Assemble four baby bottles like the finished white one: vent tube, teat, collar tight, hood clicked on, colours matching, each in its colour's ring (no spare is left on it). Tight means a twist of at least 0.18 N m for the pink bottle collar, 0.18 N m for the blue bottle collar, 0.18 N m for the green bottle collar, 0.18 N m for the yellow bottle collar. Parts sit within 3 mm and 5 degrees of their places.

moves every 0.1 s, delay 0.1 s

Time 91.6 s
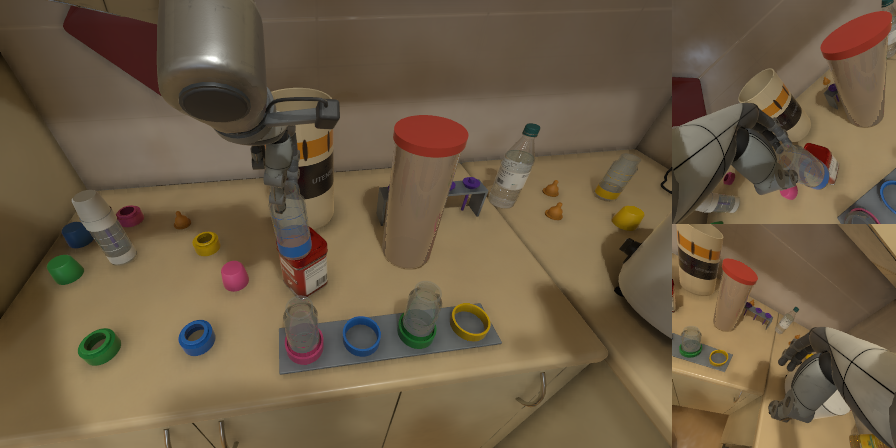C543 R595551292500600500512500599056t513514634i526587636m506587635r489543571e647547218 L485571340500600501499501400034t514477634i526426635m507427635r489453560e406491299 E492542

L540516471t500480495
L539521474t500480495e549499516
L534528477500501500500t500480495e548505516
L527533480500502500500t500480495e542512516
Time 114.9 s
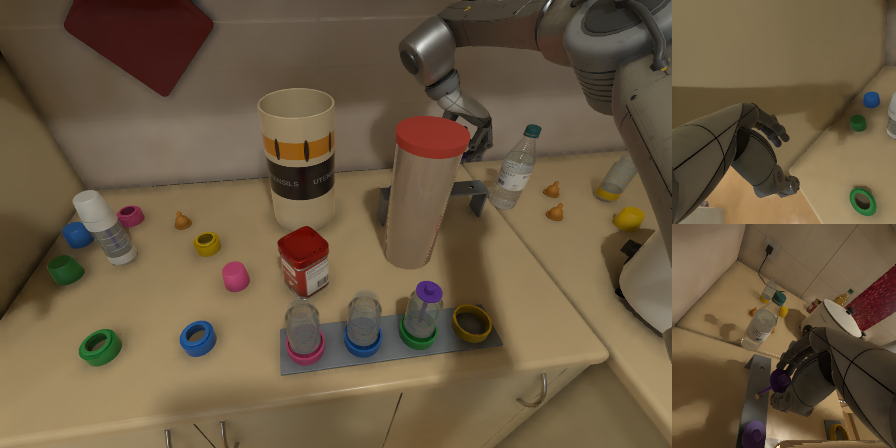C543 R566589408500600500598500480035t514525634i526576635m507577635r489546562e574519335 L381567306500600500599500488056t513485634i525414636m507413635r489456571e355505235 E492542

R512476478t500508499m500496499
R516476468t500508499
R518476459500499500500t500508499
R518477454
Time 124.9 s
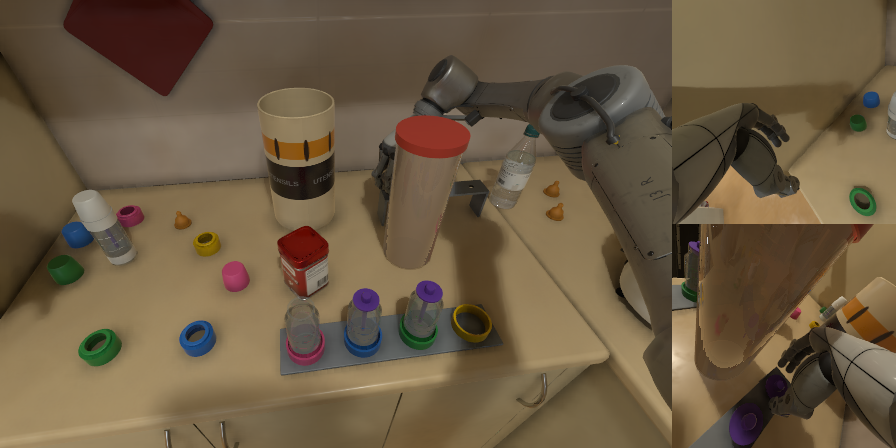C543 R535610404499600499412499453047t513519635i526582635m507583636r489543571e578545339 L381566306500600500599500488056t513485634i525414636m507413635r489456571e355505234 E492542

R501505498
Rt501506500i500494500m500494500
Rt500503499i500498499m500499499
Rt500507499i500497499m499498499r500500498
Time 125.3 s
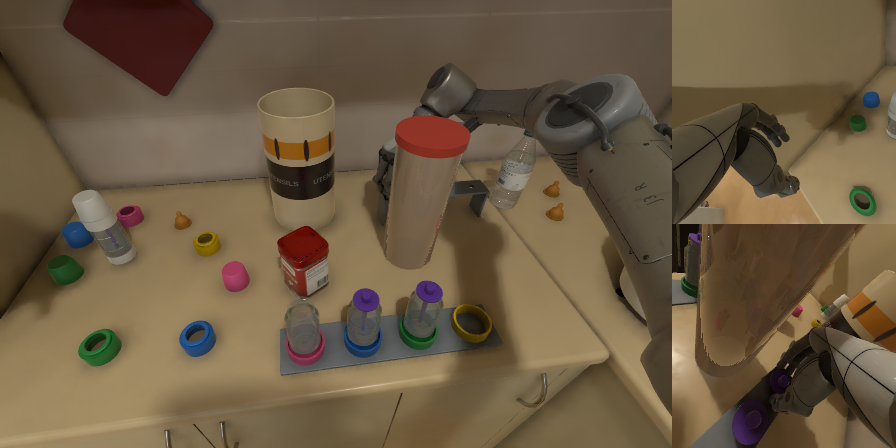C543 R535612404500600500412499453037t514524635i526577636m507577636r489543571e577546339 L381566306500600500599500488056t513485634i525414636m507413635r489456571e355505234 E492542

Rt500507498r500500497
Rt500508499i499497500m500496499r500500497
Rt500507499r500500497
Rt500507499r500500497
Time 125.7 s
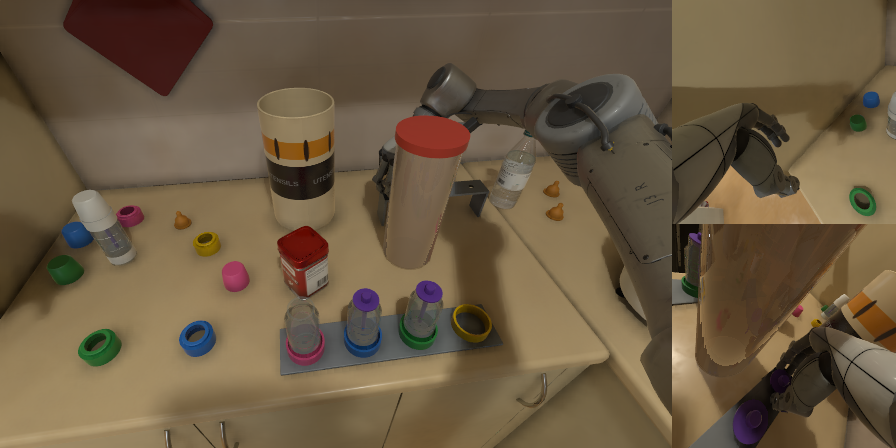C543 R535612404500600500412499453035t514525634i525576635m507577635r490543568e577546339 L381566306500600500599500488056t513485634i525414636m507413635r489456571e355505234 E492542

Rt500507498r500500497
Rt500507498r500500497
Rt500507498r500501497
Rt500507499
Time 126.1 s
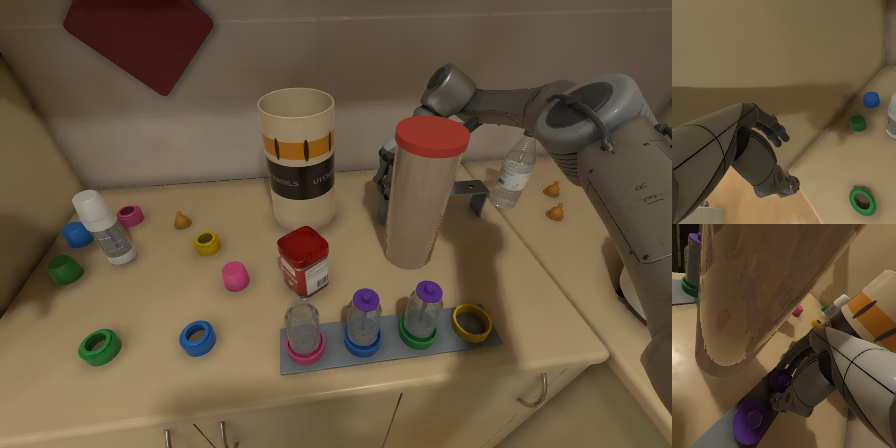C543 R535612404500600499412499453035t514525634i525576635m507577635r490543564e577546339 L381566306500600500599500488056t513485634i525414636m507413635r489456571e355505234 E492542

Rt500507499r500501499
R500498498t500507499r499502499
R500491498t500507499
R501482498t500507499
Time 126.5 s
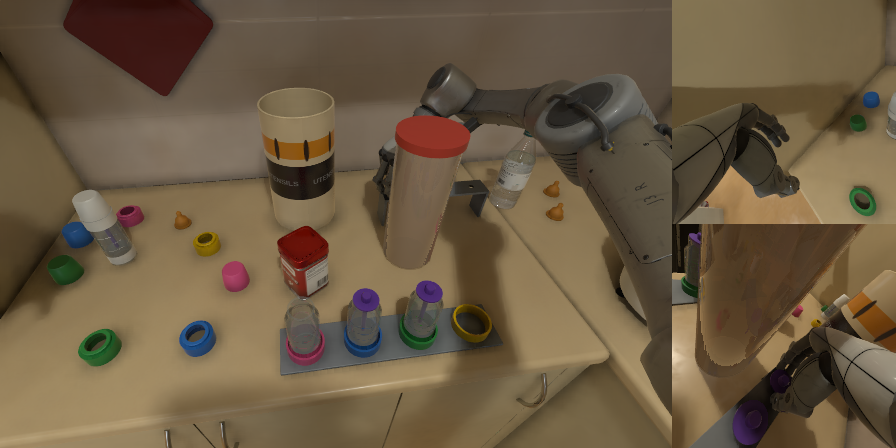C543 R535612404500600499412499453035t514525634i525575635m507576635r489546562e578545339 L381566306500600500599500488056t513485634i525414636m507413635r489456571e355505234 E492542

R501470498t500507499
R500460497t499507499i500497499
R501455497t499507499
R500454498t499507499e492480498
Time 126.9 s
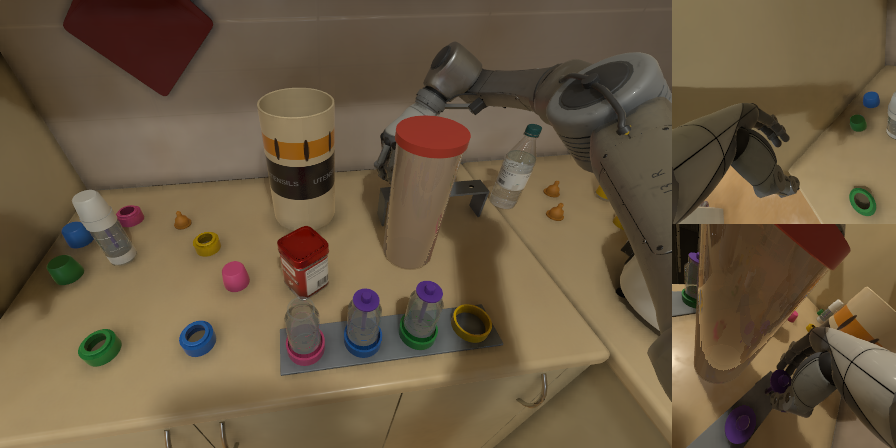C543 R535598404499600500412499453035t514525634i525575635m507577635r489546562e579536338 L381566306500600500599500488056t513485634i525414636m507413635r489456571e355505234 E492542

R495456496500496500500t499507499
R488460492500492500500t499507499
R477465486500488500500t499507499
R467469480500483500500t499507499
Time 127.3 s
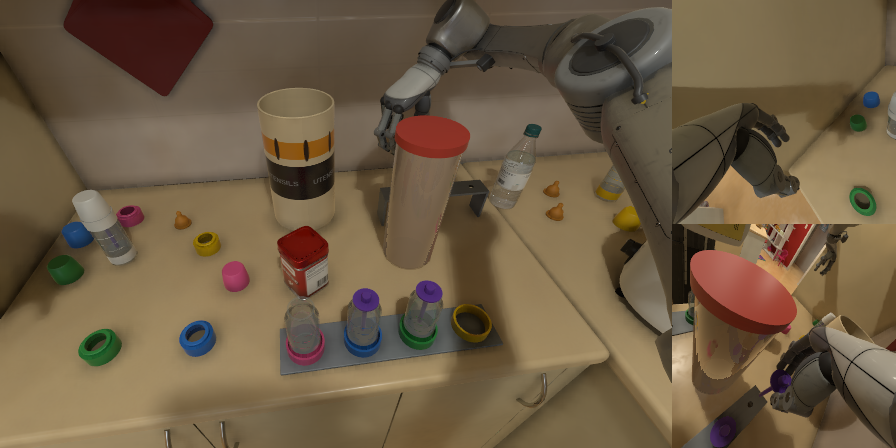C543 R531580402499600500416499446035t514525634i526575635m507577635r489546562e573527337 L381566307500600500599500488056t513485634i525414636m507413635r489456571e355505234 E492542

R463476473500480499500t499507499
R462483468500479499500t499507499
R465488463499478500500t499507499
R468492460499477501500t499507499
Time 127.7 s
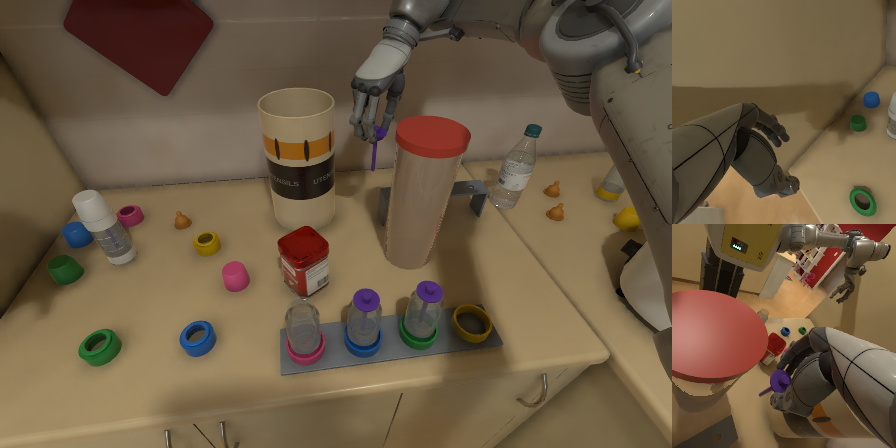C543 R514570390500600501437501423035t514525634i526575635m507577635r489546562e565519336 L381567306500600500599500488056t513485634i525414636m507413635r489456571e356505234 E492542

R471494458499475501500t499507498e483484496
R475496456499474500500t499507498
R478498453499474500500t499507499
R482498452500474500500t499507499
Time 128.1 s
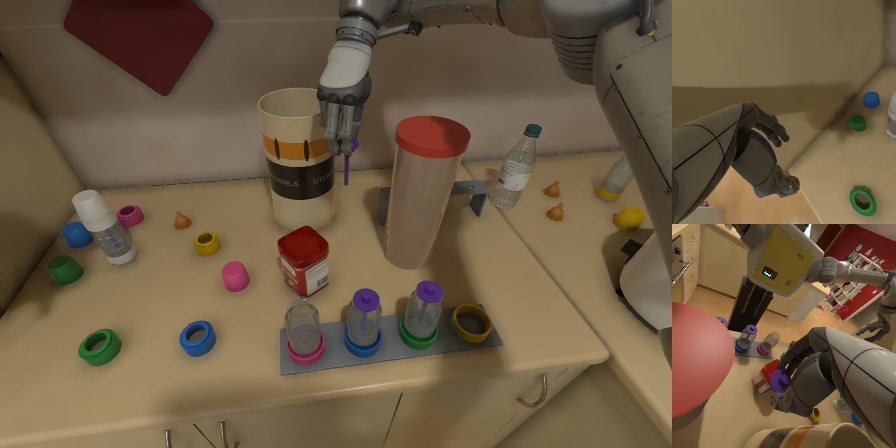C543 R502568372500600501470501405035t514525634i526575635m507577635r489546562e561510333 L381567307500600500599500488056t513485634i525414636m507413635r489456571e355505235 E492542

R486498451500473500500t498507499
R488498450499473500500t498507499
R490498450498473500500t498507499e488486493
R491497450499472500500t498507499
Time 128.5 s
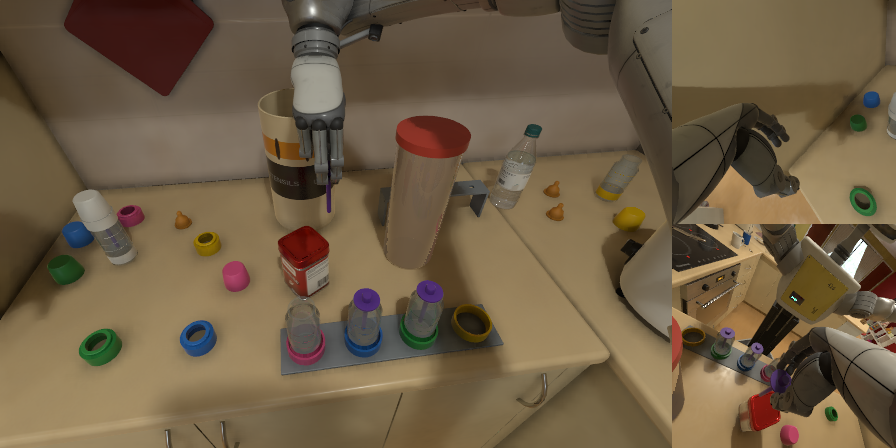C543 R495567351500600501511501401035t514525634i526575635m507577635r489546562e558502330 L381566307500600500599500488056t513485634i525414636m507413635r489456571e356505235 E492542

R490497450499471500500t498507499
R490497451499471500500t498507498
R490501454499472500500t498507498
R489506460499474500500t498507498
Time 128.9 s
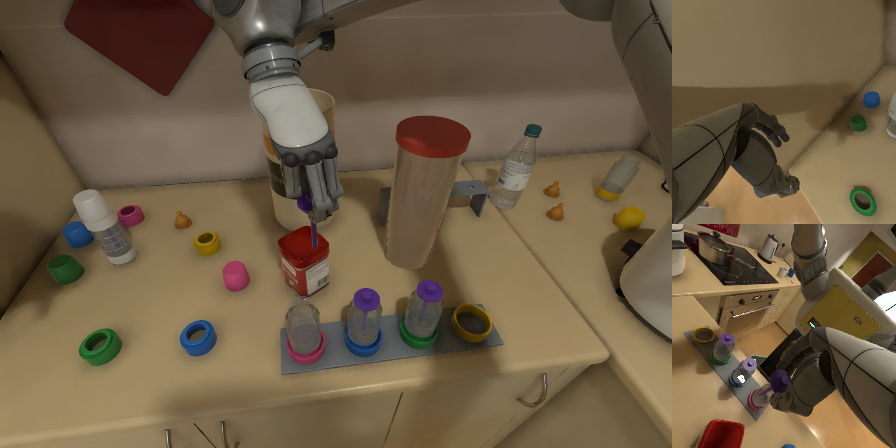C543 R490566330500600501552501415035t514525634i526575635m507577635r489546562e551496326 L381566307500600500599500488056t513485634i525414636m507413635r489456571e356505235 E492542

R491515471499480500500t498507499e477502499
R493525482499486500500t498507499e480508503
R497534491499492500500t498507499e485516508
R500540497t498507499e489522511
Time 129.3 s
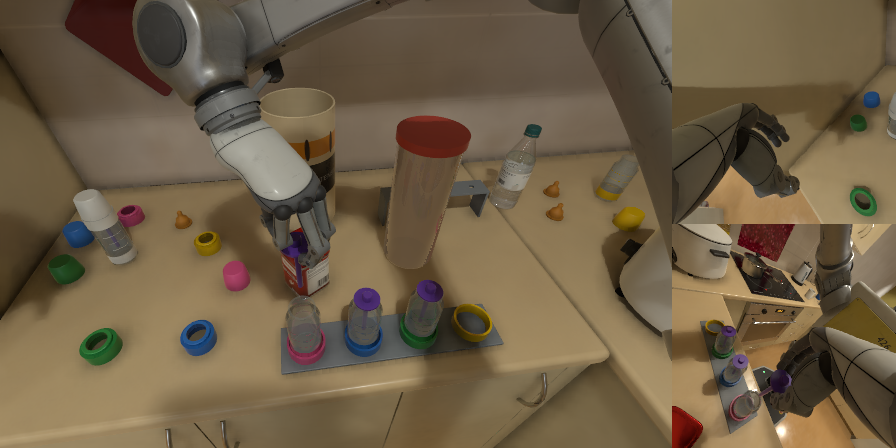C543 R486575319500600501574500432035t514525634i526575635m507577635r489546562e543499328 L382567307500600500599500488056t513485634i525414636m507413635r489456571e356505236 E492542

R502542499t498507499e491524511
R502539499500500501500t498507499m500497500
R501529498t498507499
R501520498t498507498
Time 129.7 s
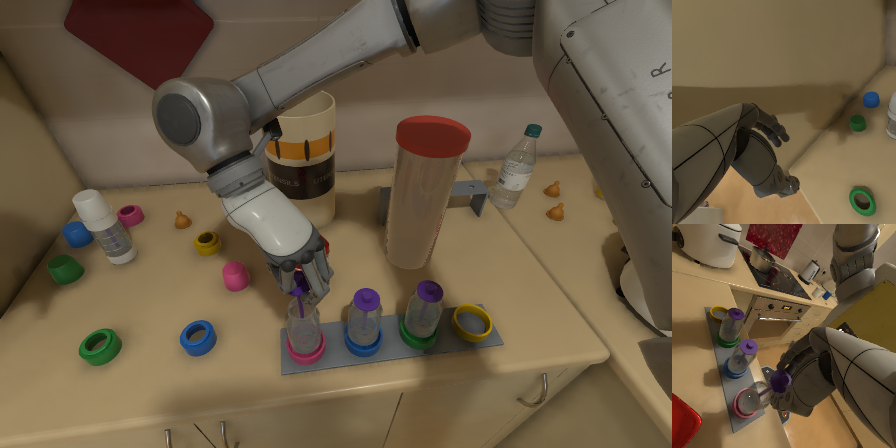C543 R486593318500600500574500433035t514525634i526575635m507577636r489546562e540508331 L382566307500600500599500488056t513485634i525414636m507413635r489456571e356505235 E492542

R501513499t498507499m500497499
R501508499t498507499
Rt497506499
R502500499t497507498
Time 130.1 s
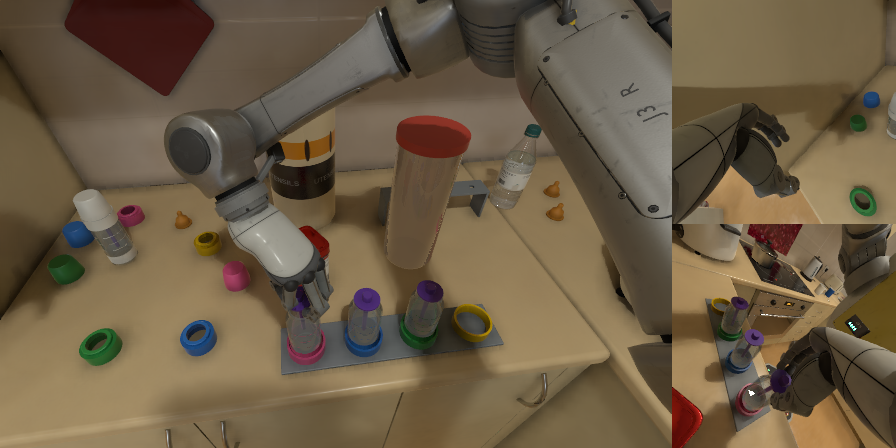C543 R486598318500600500574500433035t514525635i526575635m507577636r489546562e539511332 L382566307500600500599500488056t513485634i525414636m507413635r489456571e356505235 E492542

Rt497507498
Rt497507498
Rt497506499
Rt497506499
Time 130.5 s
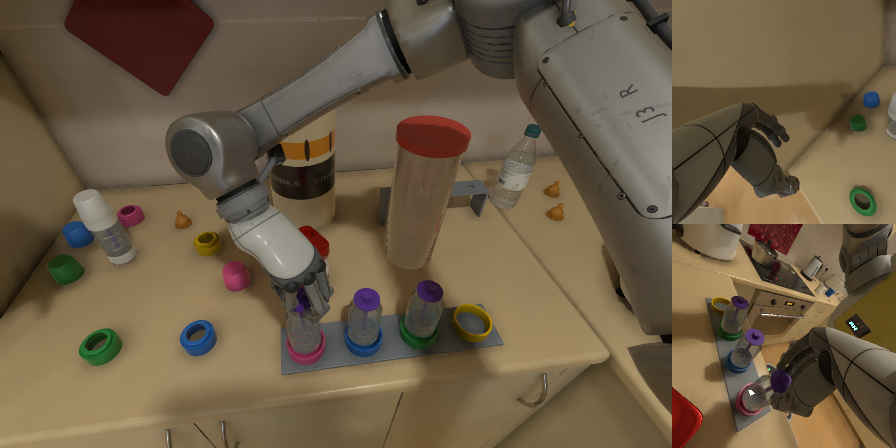C543 R486598318500600500574500433035t514525634i526575635m507577636r489546562e539511332 L382566307500600500599500488056t513485634i525414636m507413635r489456571e356505235 E492542

Rt497506499
Rt497507499
Rt497507499
R502500500t497507499
Rt497507498
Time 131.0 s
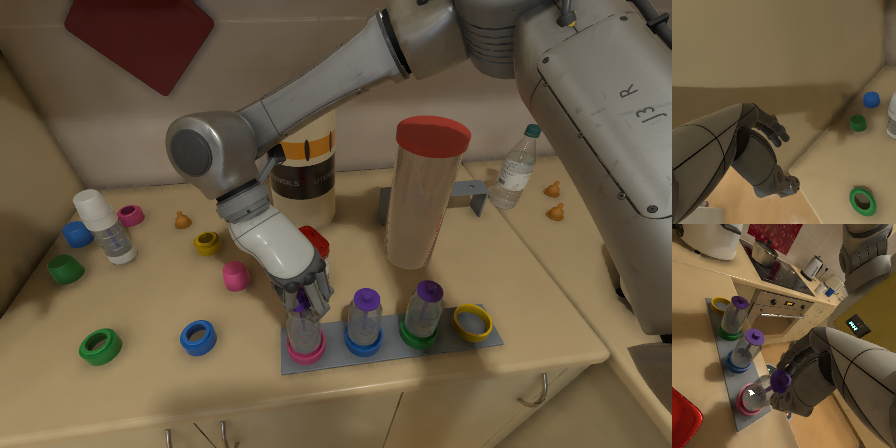C543 R486598318500600500574500433035t514525634i526575635m507577636r489546562e540511332 L382566307500600500599500488056t513485634i525414636m507413635r489456571e356505235 E492542

Rt497507498
Rt497507498
R501499499t497507499
R501502500t497506499
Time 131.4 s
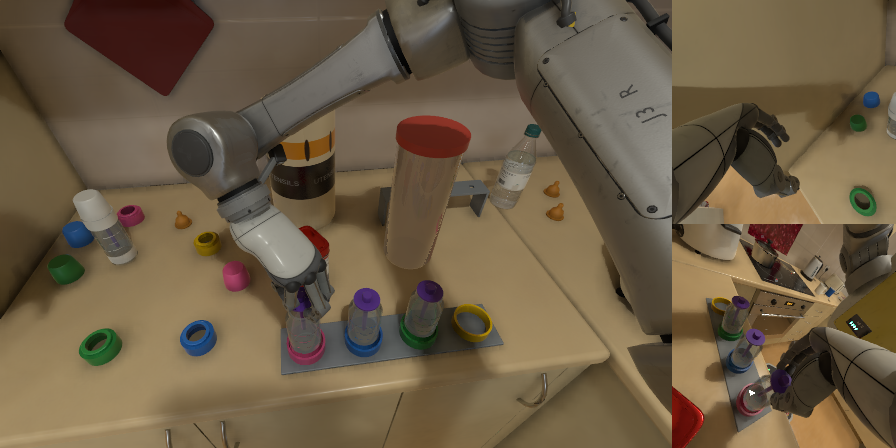C543 R486599319500600500574500433035t514525634i526575635m507577636r489546562e540511332 L382566307500600500599500488056t513485634i525414636m507413635r489456571e356505235 E492542

R501508500t497507499
R501511500t497507499
R501509500t497507499
R501505499t497507499
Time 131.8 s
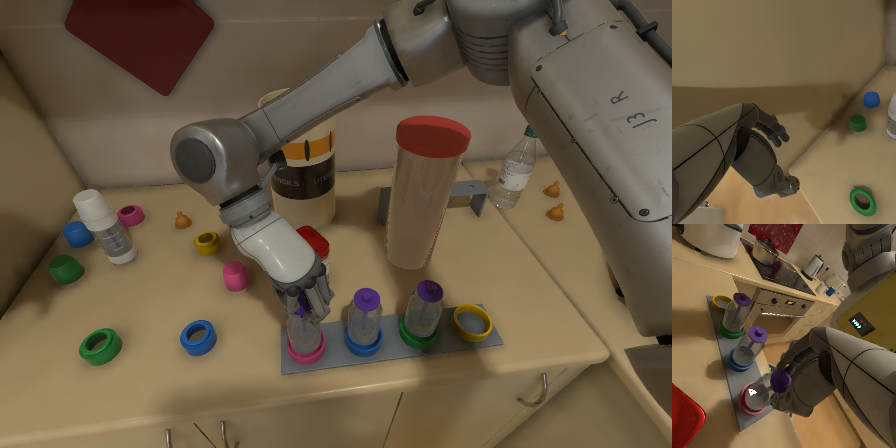C543 R486602319500600500574500433035t514525634i526575635m507577636r489546562e539513333 L382566307500600500599500488056t513485634i525414636m507413635r489456571e356505235 E492542

R502502499t497507498
Rt497506498
Rt497506498
Rt497506499
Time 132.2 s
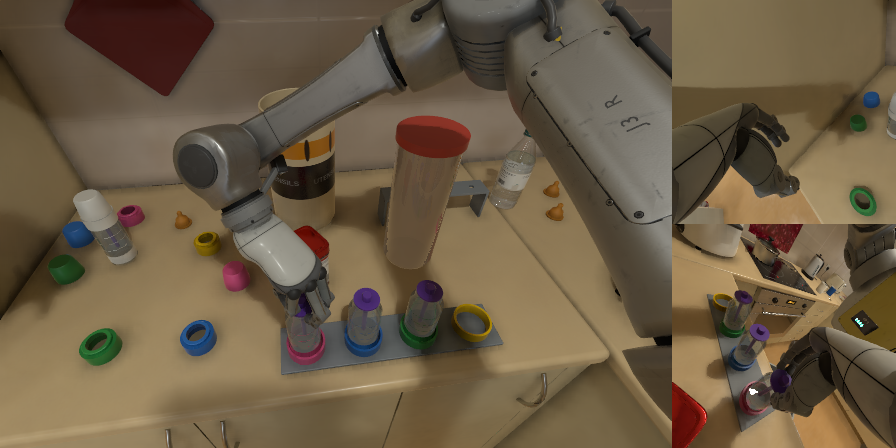C543 R486603319500600500574500433034t514525634i526575635m507577635r489546562e539514334 L382566307500600500599500488056t513485634i525414636m507413635r489456571e356505235 E492542

R501500499499500500500t499503500i500499500m500498500 L501494499t501496500i500504500m500504500
R501498499t500500501i500500501m500499500 L502486498t500497500i500501500m500501500
R501497499t500499500i500501500m500501500 L503476494t501491499i500504499m500504499r500500499
L505466488500502500500t500498500i500502500m500502500r500500501
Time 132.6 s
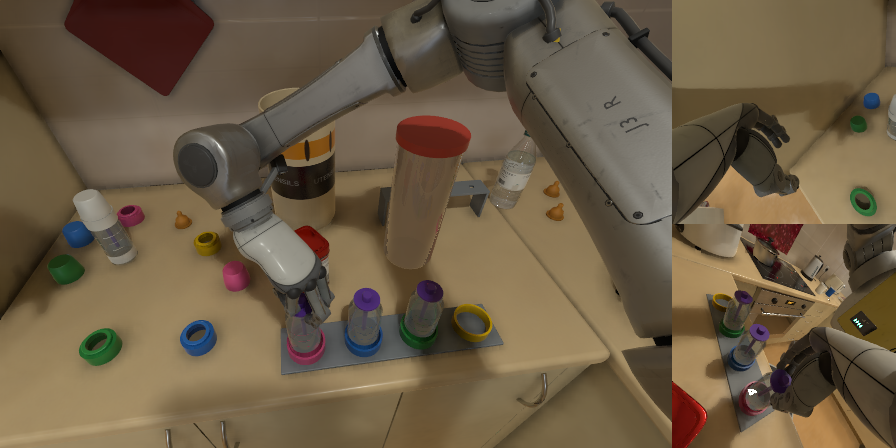C543 R486602319500600499574499433036t514524635i526576636m507577636r489546562e539514333 L382563306500600500599500488051t513482634i525416636m507415635r489456571e356505234 E492542

R501497498t500499499i500501499m500501499 L508461481t500497500i500502500r501500500
R501496498i500502500m500502500 L512460476500503500500t500491499i500506500m499506499r500500498e502496488
R501493499t499496500i500505500m500505500 L517465477499504500500t500499500i500501500m500501500r500501500e505489489
R502487499t499494500i500507500m500506500r500498504 L521472481499505500500t500503500r500500501e508483492
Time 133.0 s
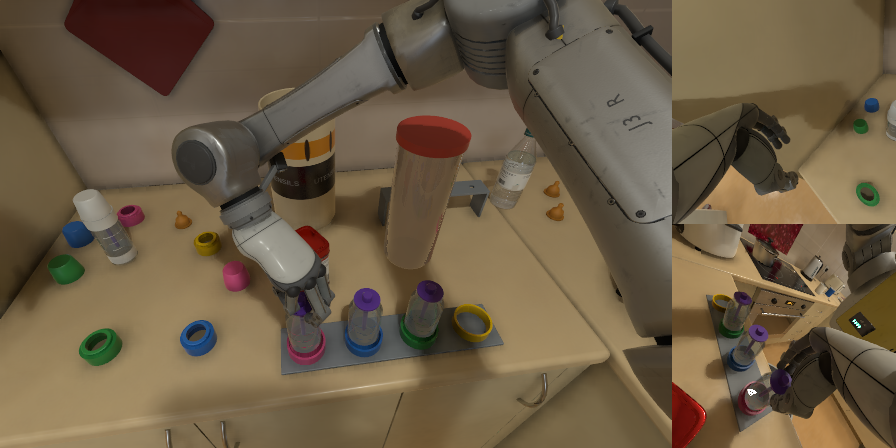C543 R486601319500600499574499433039t514523634i526578635m507579635r489546562e539513333 L385546298500600501599500484038t514475634i525420635m507420635r489456570e357503228 E492542

R504481500501497500500r500499506 L525482491499505500500e510480500
R508477502501494500500i500503500r500499506 L527492504499506500500e511481512
R518477505500490500500r501499505 L526503519500507500500
R531478508500485500500r501499504e521481494 L525512533500508500500
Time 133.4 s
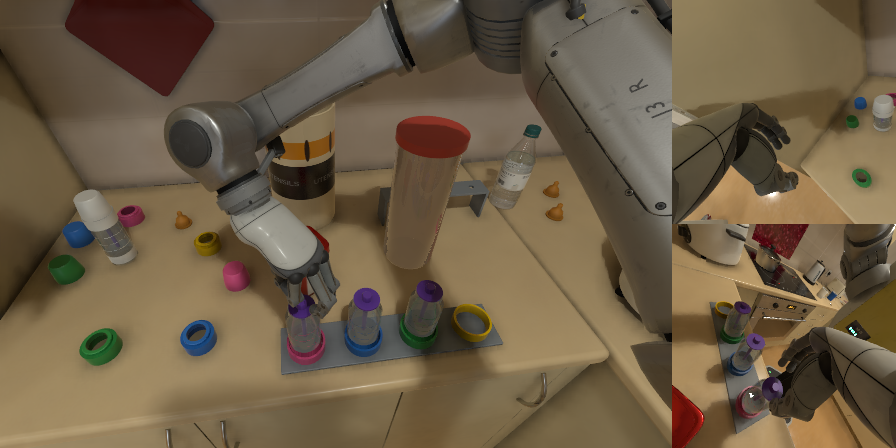C542 R489593320500600500579500438050t513517634i526584635m507584635r489545568e543507332 L396540298500600500597500475045t514480634i525419635m507418635r489456571e361495232 E492542

R541481511500482500500 L523517540500508500500
R548485513500481499500 L520520544500508500500
R550489514500481499500 L516523546501507499500
R550492514500482499500e540491493 L512524546502506499500
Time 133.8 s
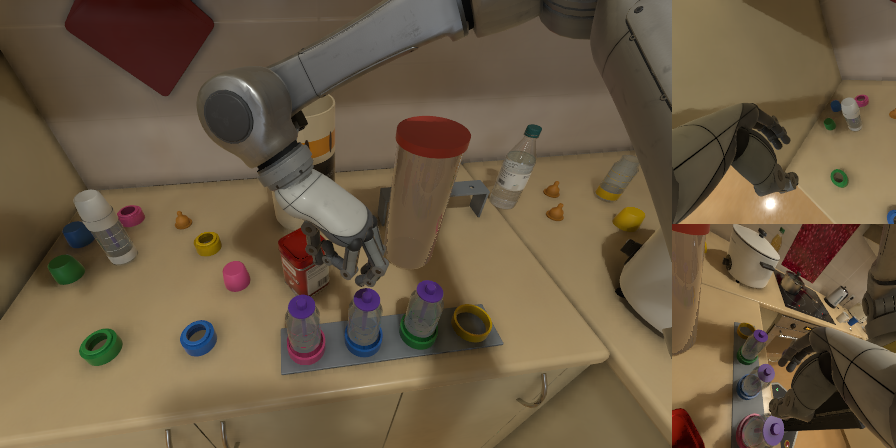C543 R506586325499600500592501462051t513517634i526584635m507584635r490544571e559500329 L404549315499600499593500464045t514480634i525419635m507418635r489456571e369487248 E492542

R550494514500482499500e541492491 L509525546502506500500
R551495514500482499500e543495489 L507526546501506500500
R551497515500483499500e545498487 L506526546501506499500
R551498516501483499500e546500485 L505527546502506499500
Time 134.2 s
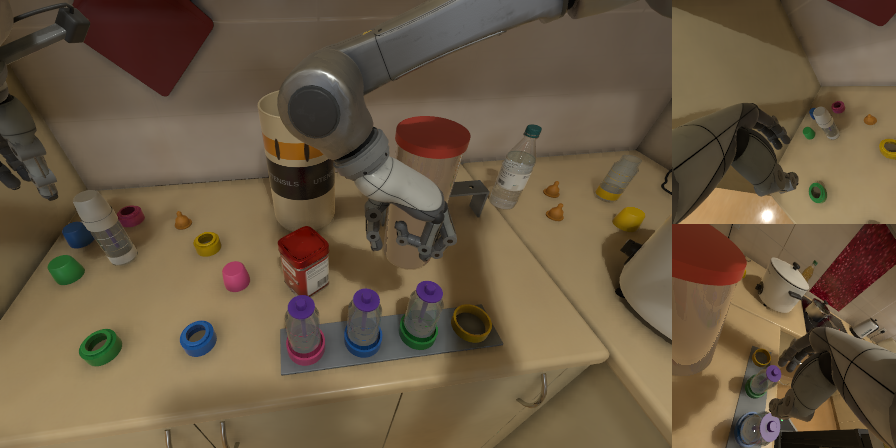C543 R528583332499600499599501488051t513517634i526584635m507584635r490544571e580497323 L408560336500600498590500456045t514480634i525419635m507418635r489456571e376487265 E492542

R551498515501483499500e546501482 L504528545502506500500
R551499515500483499500e547502479 L502528545502506500500
R551499515500483499500e547504476 L500529545502506500500
R551499515501484499500e547506473 L499530544502505500500
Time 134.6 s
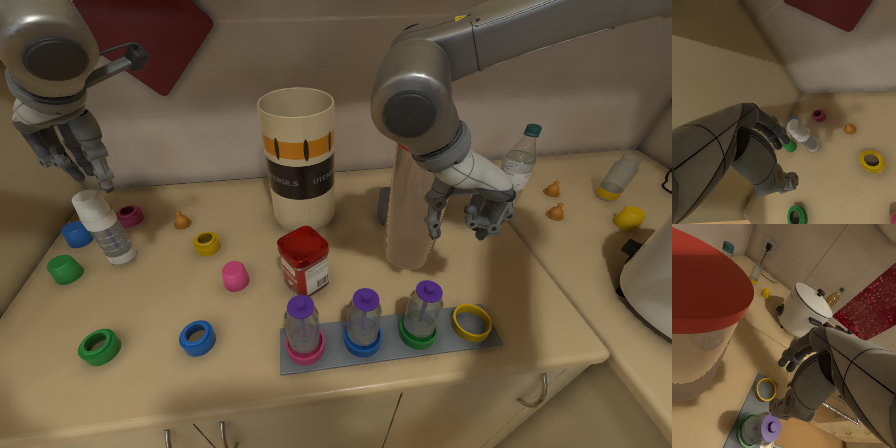C543 R550583340499600499599501514051t513517634i526584635m507584635r490544571e601498313 L409572356500600499586499448045t514480634i525419635m507418635r489456571e381492280 E492542

R550499515501483499500e546509469 L498531543502505500500
R550499516501483499500e545511466 L497532543502505500500
R550499516501483499500e543513464 L496533542502505500500
R550498516501482499500e541515461 L495534540502506500500
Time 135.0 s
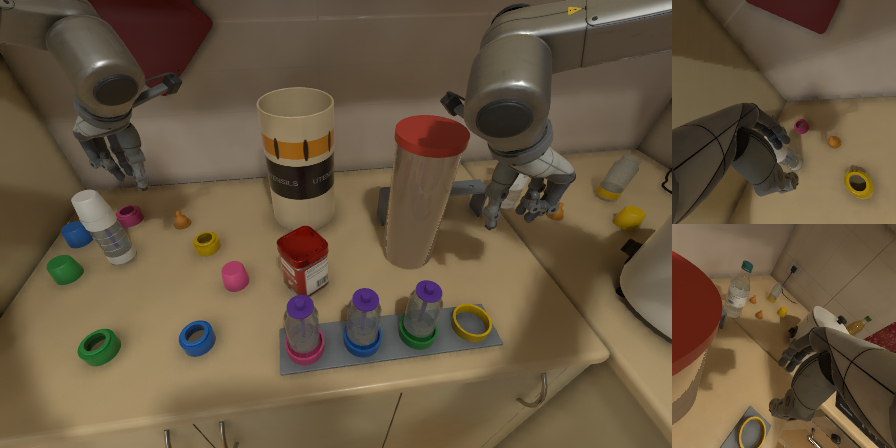C543 R571583347499600499592501539051t513517634i526584635m507584635r490544571e622502298 L408586376500600499582499442045t514480634i525419635m507418635r489456571e387502294 E492542

R550497515501481500500e538518458 L493537538502506500500
R549496515501481500500 L492539536502505500500
R545495514501482499500 L492539531502504500500
R539496512501483499500 L493537523502503500500
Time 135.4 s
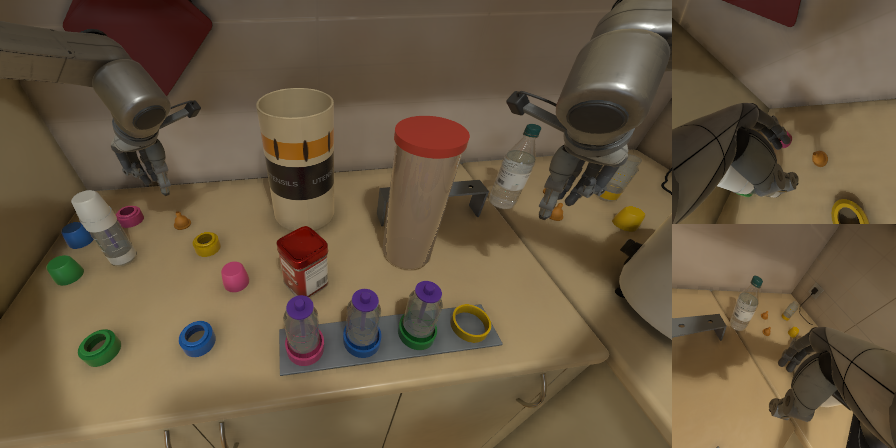C543 R593582354499600499577501563051t513517634i526584635m507584635r490544571e637511279 L405603393500600499577499436045t514480634i525419635m507418635r489456571e391517305 E492542

R530496509502485500500 L494532515502503500500
R522497506502489500500 L495524507
R513499503501492500500 L496516502
R507500501500495500500 L498510500
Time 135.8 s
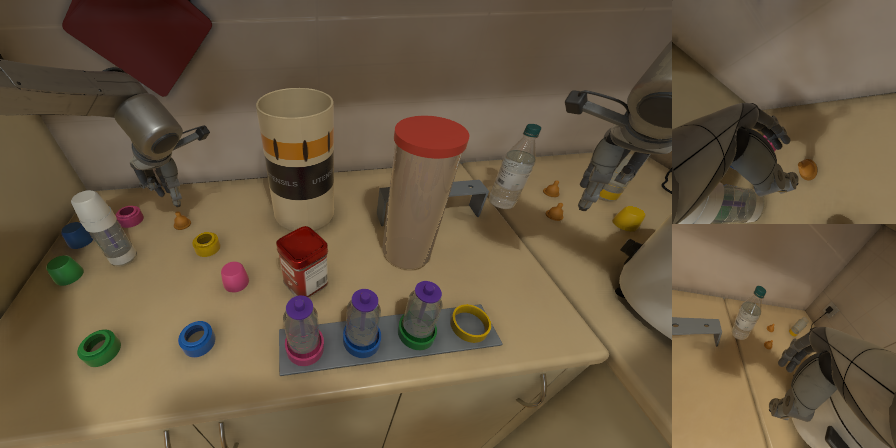C543 R605581359500600500563500578051t513517634i526584635m507584635r490544571e642516269 L403616399500600500575500433045t514480634i525419635m507418635r489456571e393525309 E492542

R502500500501497500500 L499506499
hold
hold
L499499499500500500500
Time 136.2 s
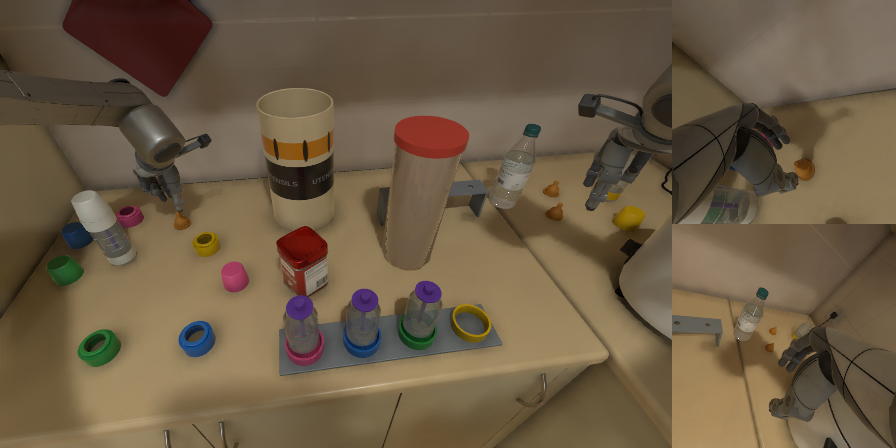C543 R606581359500600500560500580051t513517634i526584635m507584635r490544571e643517268 L403618399500600500575500433045t514480634i525419635m507418635r489456571e393526309 E492542

hold
R500499499
L499499498
L499503498
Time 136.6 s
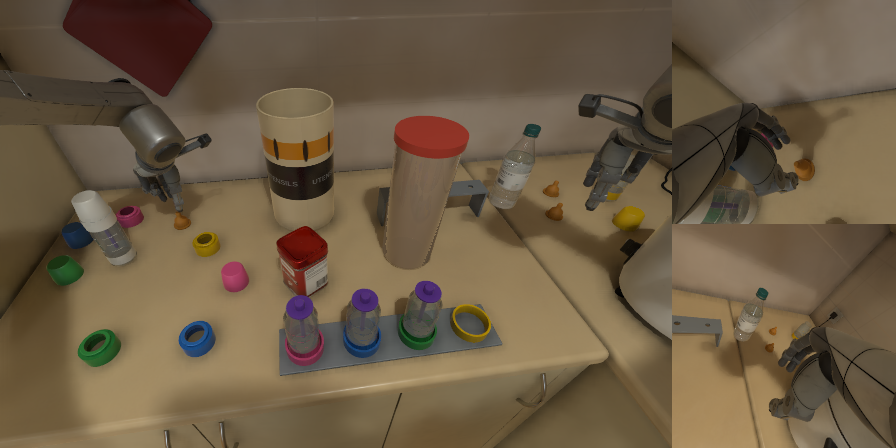C543 R606581359500600501560500580051t513517634i526584635m507584635r490544571e643517268 L403618399500600500575500433045t514480634i525419635m507418635r489456571e393526309 E492542

L498510499
L498517499
L497520499
L497520499
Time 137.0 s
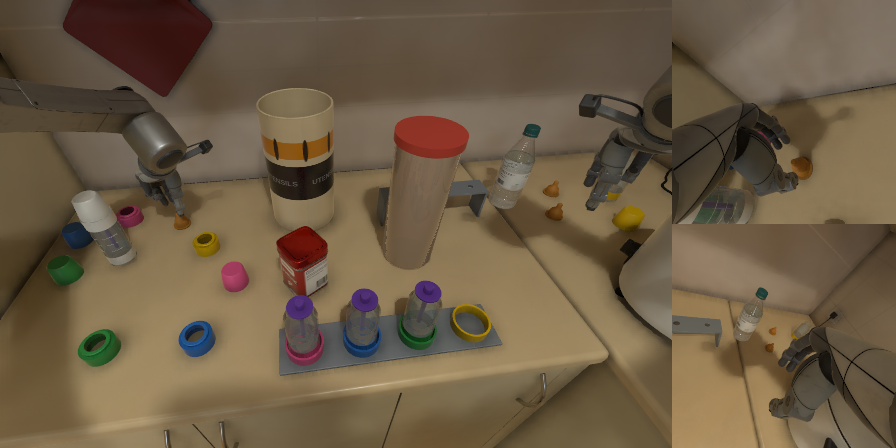C543 R606581359500600501560500580051t513517634i526584635m507584635r490544571e643517268 L403623399500600500575500433045t514480634i525419635m507418635r489456571e394530311 E492542

L499519499
L500515498t500497500i500503500m500503500e505512505
L499511498t501493500i500507500m500507500e505507503
L499505499t502490500i500510500m500510500
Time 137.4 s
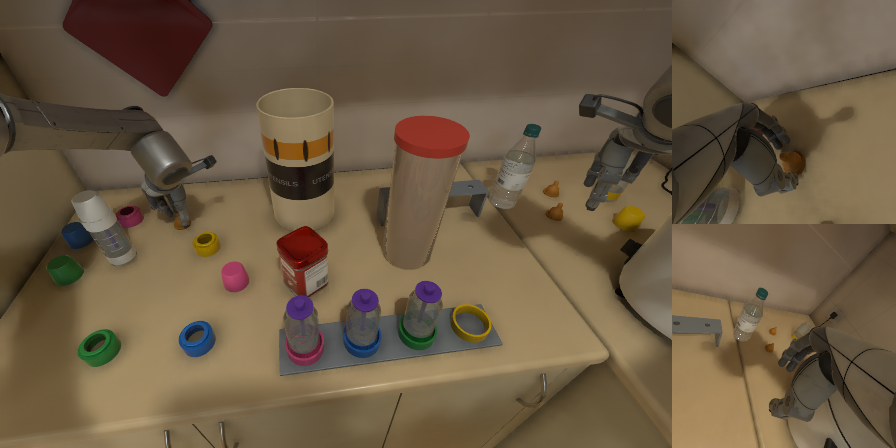C543 R606581359500600501560500580051t513517634i526584635m507584635r490544571e643517268 L403631399500600500575500433042t514479634i525420635m507420635r489456571e395534312 E492542

Lt500499500i500501500m500501500
Lt500495499i500502499m500502499r500500498
Lt500500501i500502500m500502500r500501500
Lt500497500i500504500m500505500
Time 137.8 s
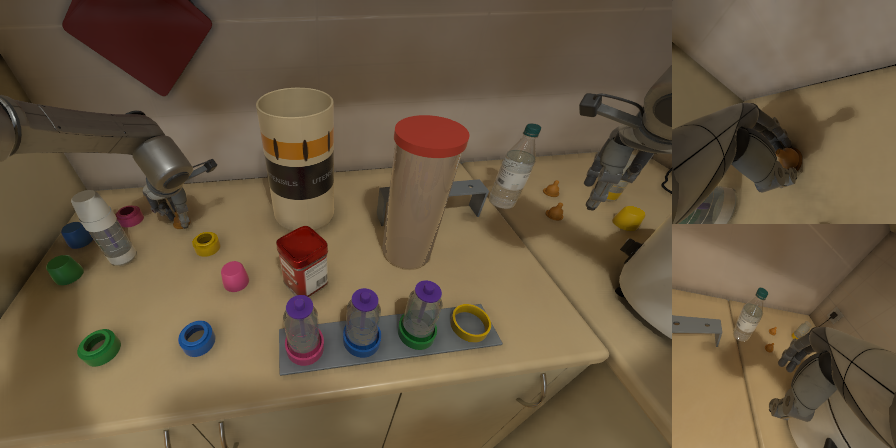C543 R606581359500600501560500580051t513517634i526584635m507584635r490544571e643517268 L403632399500600500575500433030t515472634i525426635m507425635r489456570e395534313 E492542

Lt500497501i500503501r500500501
Lt500496499i500501500m500501500
Lt501492498i500503499m499502499r500499498
Lt501488497i499505498m499504498r500500497
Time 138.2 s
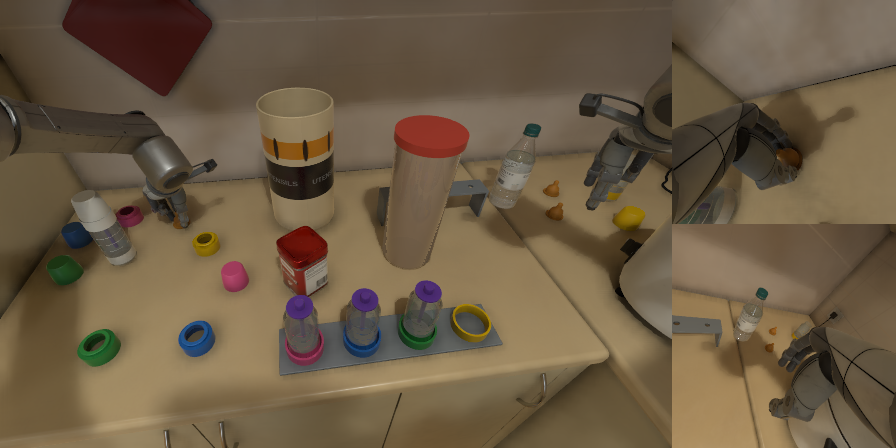C543 R606581359500600501560500580051t513517634i526584635m507584635r490544571e643517268 L403632399500600500575500433026t515471634i526428636m507429635r489457571e395534313 E492542

Lt501490497m500505498r500500497
Lt500490498i499506499r500500497
Lt500491498m500505499r500500497
Lt500491498r500500497
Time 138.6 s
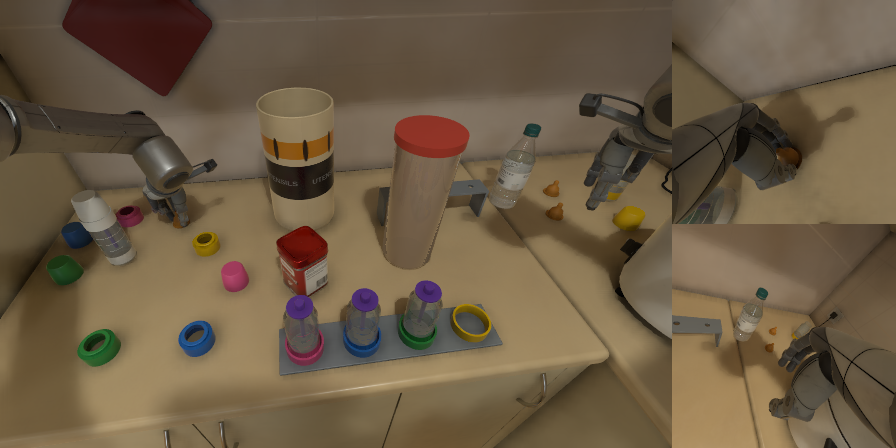C543 R606581359500600501560500580051t513517634i526584635m507584635r490544571e643517268 L403632399500600500575500433023t515468634i525429635m507430635r489456567e395534313 E492542

Lt500490498i499506499r500500497
Lt500490498m500505499r500499497
L499500498t500490497r500499497
Lt500491498r500499497
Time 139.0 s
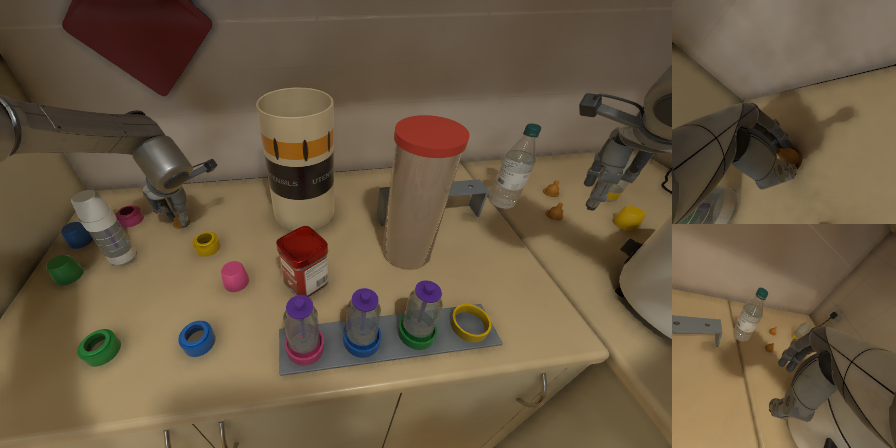C543 R606581359500600501560500580051t513517634i526584635m507584635r490544571e643517268 L403632399500600500575500433021t516468634i525430636m507431635r489456563e395534313 E492542

Lt499494499i500503499m500503499r500499498
Lt499496499i500502499m500502499r500498499
Lt499497499m500501499r500499501
L499498499t499498500i500501500r500501503
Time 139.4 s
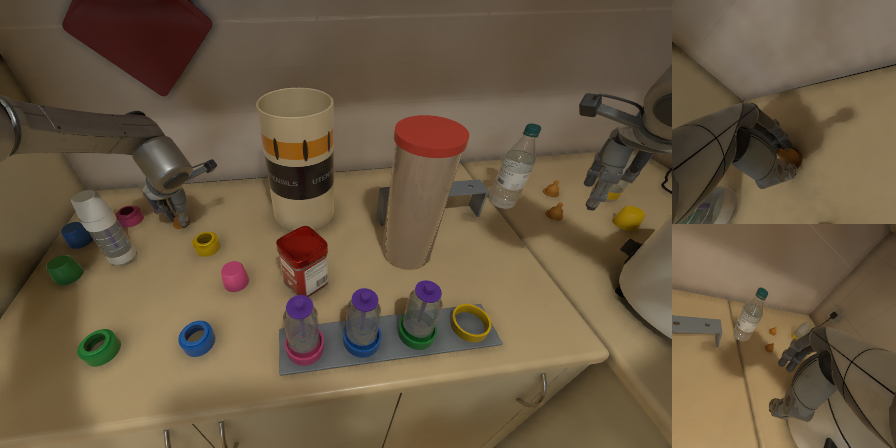C543 R606581359500600501560500580051t513517634i526584635m507584635r490544571e643517268 L403632399500600500575500433022t515468634i525430635m507431635r489454561e395534313 E492542

L499491498t499498500m500501500r500502504
L501483497t499493498i500503499m500503499
L508477491t499494498m500502499r500499500
L516473484t499495499m500502500r500499499
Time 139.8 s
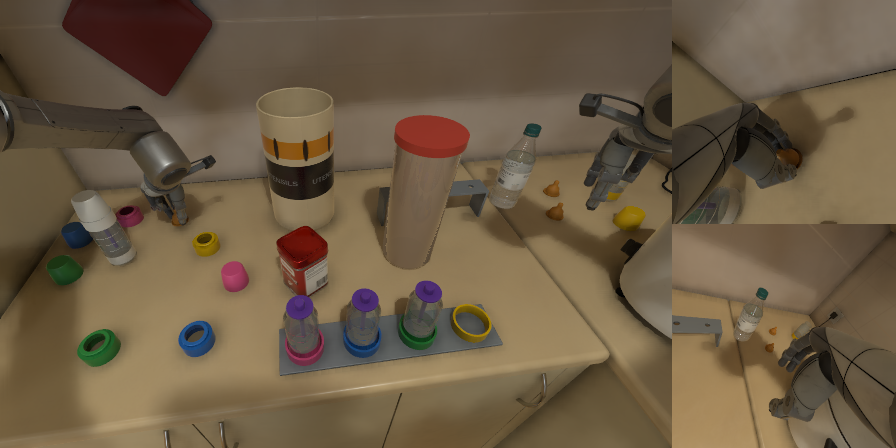C543 R606581359500600500560500580051t513517634i526584635m507584635r490544571e643517268 L403628398500600500575500433022t515468634i526430635m507431635r489456565e394529311 E492542

R499499498 L524472476t499495499i500503500
L530474470t499491498i499504499m500504499
L534477467t499492498r500500499
L535480466t499494499i500503500m500503499
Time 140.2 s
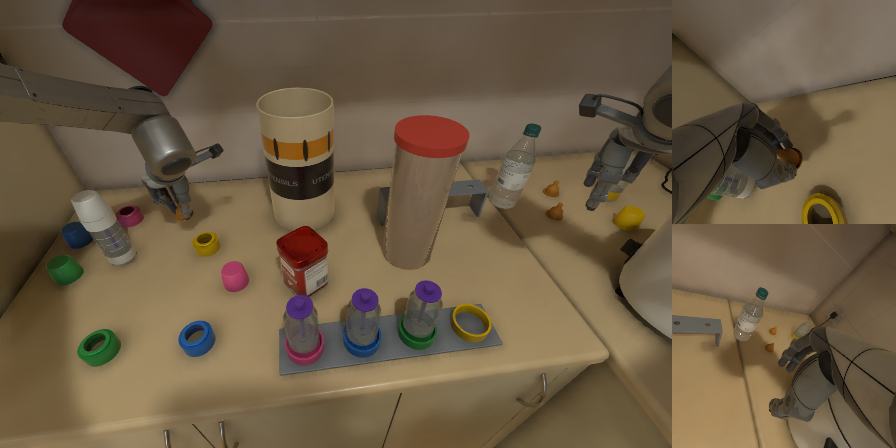C543 R606581359500600500560500580051t513517634i526584635m507584635r490544571e643517268 L415616388500600501575501433021t515468634i525431635m507431635r489455564e395517307 E492542

L536482465t498496499i500502500m500502500
L536483464t499496499m500501500r500500501e512479497
L536484463t499497499i500501499r500501502e515479498
L536485463t499497499r500501503e516482499
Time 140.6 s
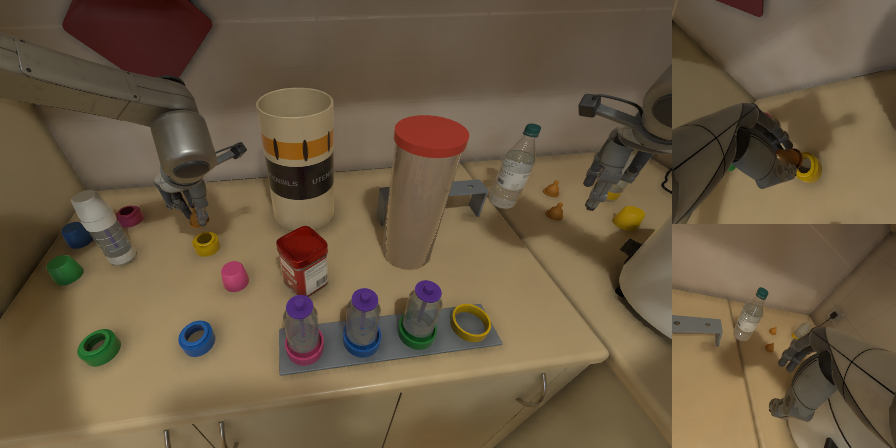C543 R606581359500600500560500580051t513517634i526584635m507584635r490544571e643517268 L431608373500600501575501433022t515469634i526431636m507431636r489455564e399507305 E492542

L537486463t499498500i500501500r500501503e517484500
L537486463r500500503e519486501
L537487463e521486501
L536488463t500497499m499501499r500500502e524487502
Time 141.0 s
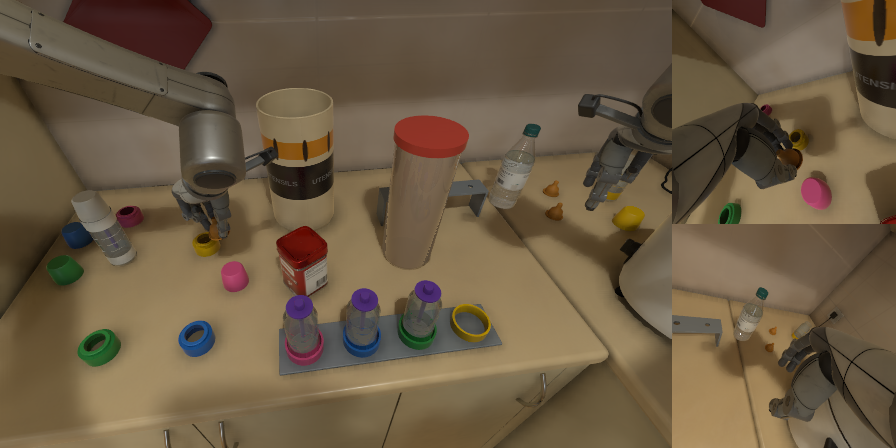C543 R606581359500600500560500580051t513517634i526584635m507584635r490544571e643517268 L447602358500600501575501433023t515470635i526430636m507431636r489456567e407499305 E492542

L536488462t500497499e525487502
L536488462e526488502
L537488462t500498499r500501501e528490502
L536489462e530489501
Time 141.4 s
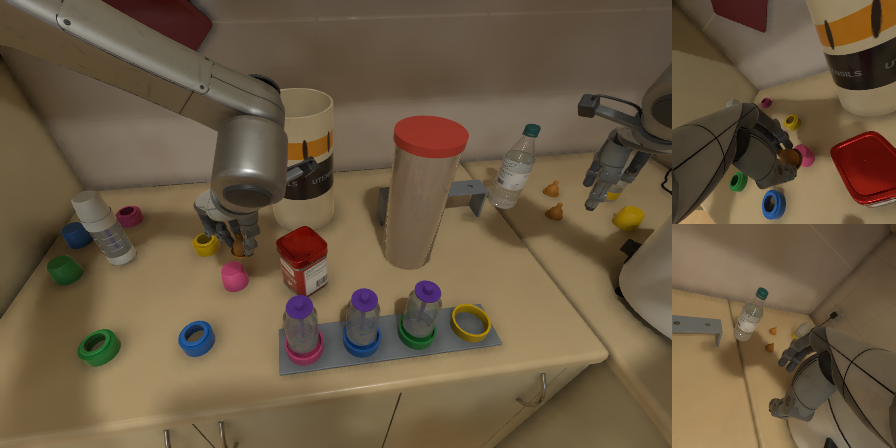C543 R606581359500600500560500580051t513517634i526584635m507584635r490544571e642517268 L463597342500600501575501433023t515470634i526430636m506431635r489456569e419493305 E492542

L535489461e532490500
L534489462t500496499e533491499
L530491466t500493499i499503499m500502500r500499499e530493499
L525494471t500492499r500499497e526495500
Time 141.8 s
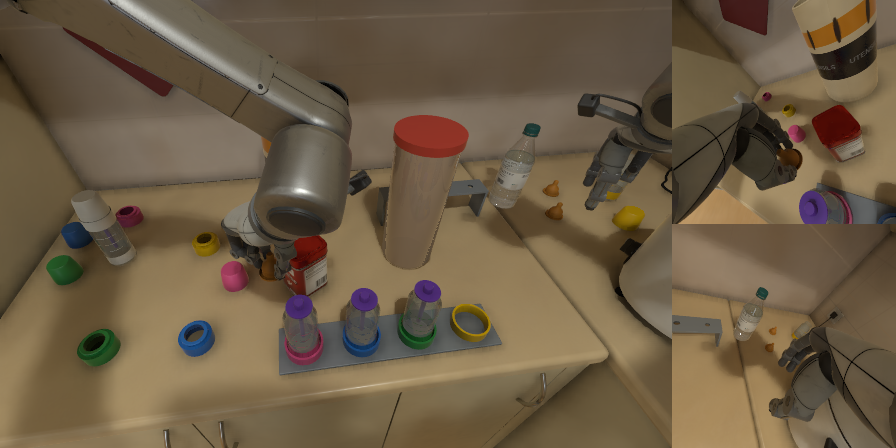C543 R606581359500600500560500580051t513517634i526584635m507584635r490544571e642517269 L478592326499600501575501433023t515470634i526430636m506431635r489457570e433488304 E492542

L517499479t500492499m500503499r500500497e521499501
L511504486t500494499r500500497
L505505492t499496499m500502499r500499498
L501505497t499497499i500502499r500499499
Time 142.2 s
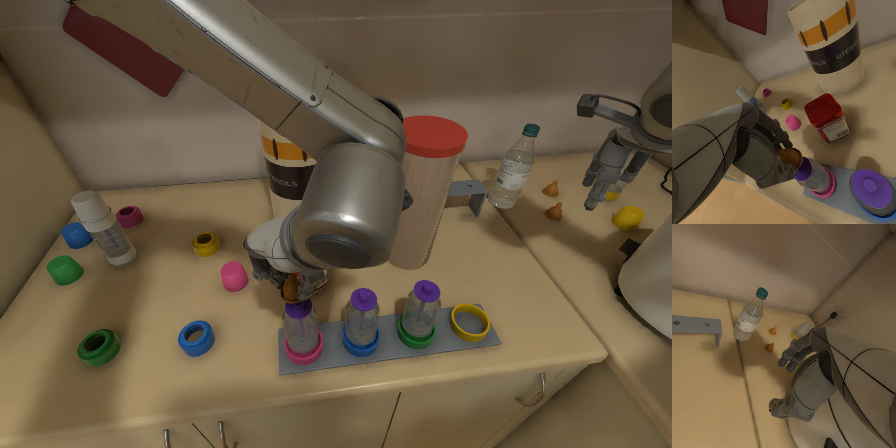C543 R606582359500600501560500580051t513517634i526584635m507584635r490544571e642517269 L485593318499600501575501433022t515469635i525430635m506431635r489456566e440488305 E492542

Lt499497500m500501500r500500501
Lt499497499i500501500
Lt499497499r500501502
Lt500497499r500500502
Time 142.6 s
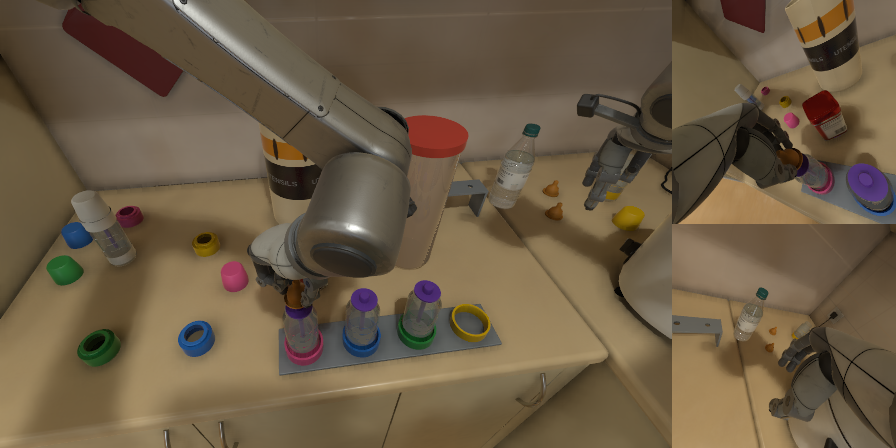C543 R606581359500600501560500580051t513517634i526584635m507584635r490544571e642517269 L485594318500600500575500433023t515469635i526430635m506431636r489456566e440489305 E492542

Lt500498500r500500502
Lt500498500
L499500499m500501500r500500501
L498504499
